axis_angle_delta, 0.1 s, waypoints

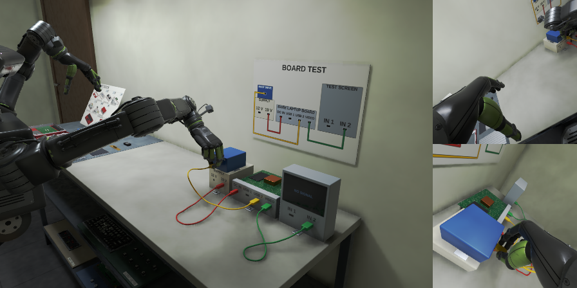R 600 -292 120, 7 -2 -100, 8 -100 2, 10, tips 17 33 124, 24 59 126, 5 57 124, -10 40 63, -20 39 55. L 332 133 359, 0 0 -100, -100 0 0, 96, tips 15 12 123, 21 -106 124, 4 -106 125, -13 -107 122, -28 -104 102. Base. Camera -61 -1048 521, 63 71 -31, 75 -67 0

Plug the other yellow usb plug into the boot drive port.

right position: 0.3 0.0 0.0; rotation: 0.05 -0.99 0.12 0.2; gripper: 0.0; thumb: 0.4 3.7 -1.8; index: -0.4 -2.0 -0.9; middle: 0.1 -1.6 -0.9; ring: 0.0 0.0 0.0; little: 0.1 0.0 0.0
left position: 0.0 0.0 0.0; rotation: 0.02 -1.00 -0.08 0.1
base: 0.0 0.0 0.0
